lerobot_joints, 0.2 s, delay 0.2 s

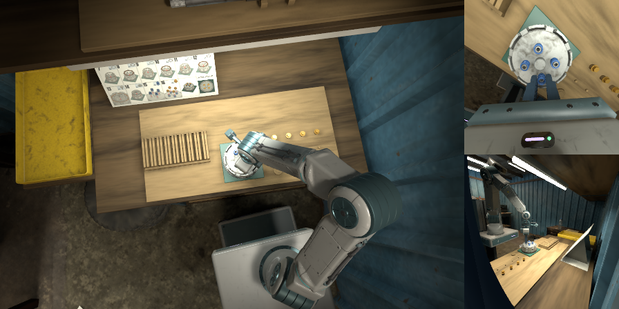R joints 38 30 49 129 -39 37 1, 439 24 108, 0 0 -100, 64 -77 0, 15. Torso joints 565. Base. Camera 284 122 1128, 18 -5 -98, -23 -97 0
{"j1.pos": 38.1, "j2.pos": 29.9, "j3.pos": 49.3, "j4.pos": 128.8, "j5.pos": -39.0, "j6.pos": 37.3, "j7.pos": 0.5, "grip.pos": 14, "t1.pos": 565.2, "forward.pos": 0.0, "left.pos": 0.0, "turn_left.pos": 0.0}

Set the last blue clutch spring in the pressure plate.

{"j1.pos": 36.6, "j2.pos": 31.0, "j3.pos": 47.6, "j4.pos": 129.1, "j5.pos": -40.7, "j6.pos": 36.1, "j7.pos": 1.9, "grip.pos": 11, "t1.pos": 565.2, "forward.pos": 0.0, "left.pos": 0.0, "turn_left.pos": 0.0}
